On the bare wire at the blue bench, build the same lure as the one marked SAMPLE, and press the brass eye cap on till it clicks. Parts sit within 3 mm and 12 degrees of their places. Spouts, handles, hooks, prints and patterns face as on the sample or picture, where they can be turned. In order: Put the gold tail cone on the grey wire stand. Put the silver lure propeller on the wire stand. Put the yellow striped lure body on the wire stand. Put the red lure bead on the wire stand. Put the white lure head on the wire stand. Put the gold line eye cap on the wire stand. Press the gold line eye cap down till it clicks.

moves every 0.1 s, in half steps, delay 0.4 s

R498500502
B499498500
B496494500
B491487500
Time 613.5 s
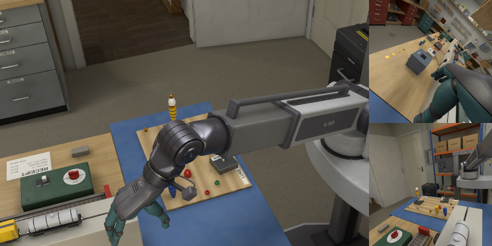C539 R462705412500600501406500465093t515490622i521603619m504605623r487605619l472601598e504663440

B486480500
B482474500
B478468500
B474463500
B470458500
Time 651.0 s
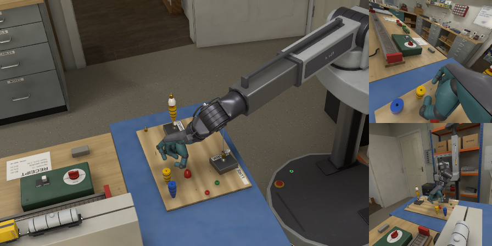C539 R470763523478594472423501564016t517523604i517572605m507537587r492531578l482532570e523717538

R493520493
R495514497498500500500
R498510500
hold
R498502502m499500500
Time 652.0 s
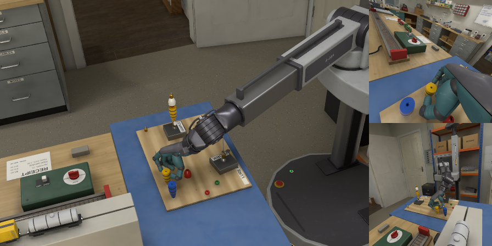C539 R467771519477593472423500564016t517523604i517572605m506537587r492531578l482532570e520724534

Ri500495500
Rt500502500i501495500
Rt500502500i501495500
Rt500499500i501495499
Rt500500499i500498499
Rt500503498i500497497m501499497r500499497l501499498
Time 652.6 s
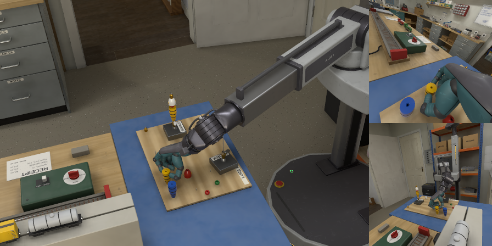C539 R467771519477593472423500564008t517528604i518567605m506536587r492531578l482532570e520724534

Rt501505498i501496498m501498496r500499496l501499496
Ri501496498m500498496r500499496l502499496
Rt501505499i501494498m500498496r500499496l502499496
Ri501493497m500498496r500499496l502500496
Rt500505498m500499496r500499496l501499496
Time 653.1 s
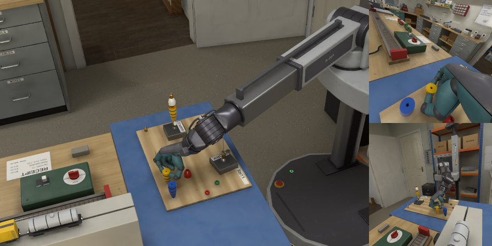C539 R467771519477593472423500564006t517529604i518565605m507536584r492531576l482532568e520724534

Rm500499496r500499496l501499496
R498498500m500499496r500499496l500499496
R498490500m500499496r500499496
R498480502m500499496r500499496
R498462502m500499496r500500496l500501499
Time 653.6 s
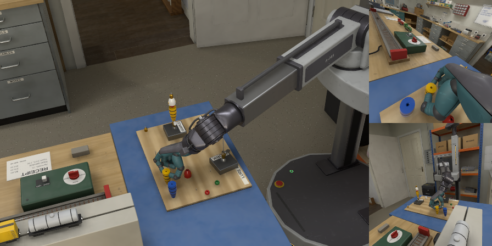C539 R467771519477593472423500564004t518529604i518564605m507533578r492529571l484530561e520724534

R501450504
R514446510500502500500m500500497r500500497l500501499
R534448516500506500500
R553442525500510500500
R569436532500512500500m500501499r500501498
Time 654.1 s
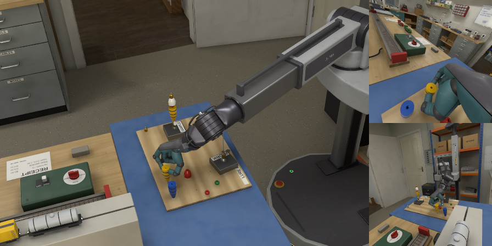C539 R467764519477593472423500564003t518530604i518564605m507532572r492528566l483530558e521718534

R576432537500514500500
R576432537502516500500
R576434535502516498500
R576432537500514498500
R578434536500514498500
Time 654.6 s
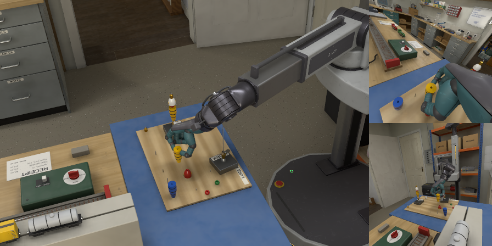C539 R481748525474593474429500570004t518530604i518564605m507532570r492529564l483531557e534705538

R578438536502514498500
R573448531502512498500
R566462528500510500500
R551480521500508500500
R536494516
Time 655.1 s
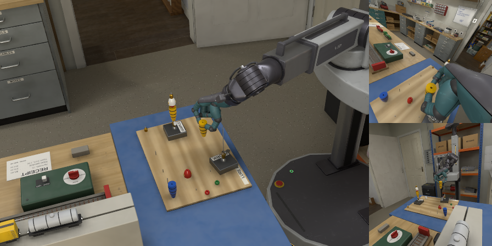C539 R502731534472593478438500579004t518530604i518564605m507533570r492529564l483531557e552690543

R520500508
R511500506
R504500501
hold
hold
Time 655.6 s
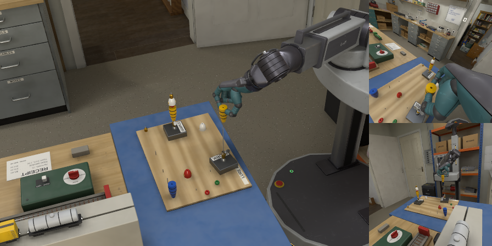C539 R514726539470593479443500582004t518530604i518564605m507533570r492529564l483531557e563686547

R498500502
hold
Ri501494498r499500498
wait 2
R491502498494500499500
R485506495487502498500
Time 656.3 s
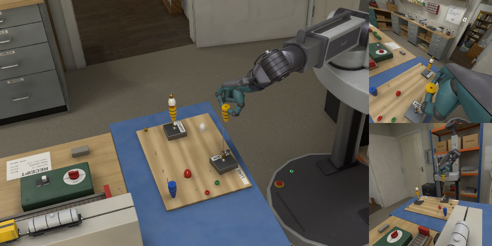C539 R515726539471593479443500582004t518530604i518564605m507533570r492529564l483531557e564686547

R483508495486502499500
R487510496487500498500
R492510500
R496512501
R498514500
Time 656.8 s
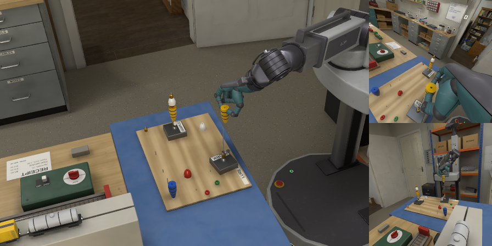C539 R514727538471592475443505582004t518530604i518565605m507533570r492529564l483531556e562686548

R498514502
R496514503
R496516503
R498522500
R498530502
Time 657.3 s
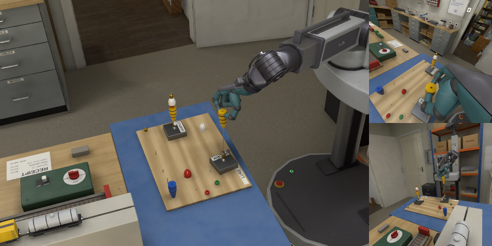C539 R513730537471591471443508582004t518530604i518565605m507533570r492529564l483531556e561689549

R498544502
R498556502
R498564500
R498566500
R498558502
